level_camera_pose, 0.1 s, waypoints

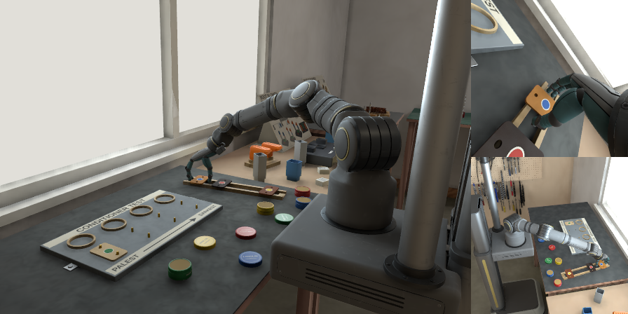R -110 431 1208, 0 100 0, -95 0 31, 56, tips 13 5 105, 18 74 106, 3 73 106. Base. Camera 453, 1 28 96, 100 -2 0
R472608552500600500405500531056t500500500i500500500m500500500 B500500500

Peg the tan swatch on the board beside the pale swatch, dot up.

R472608552500600500405500531048t500504500i500498500m500495500 B500499500
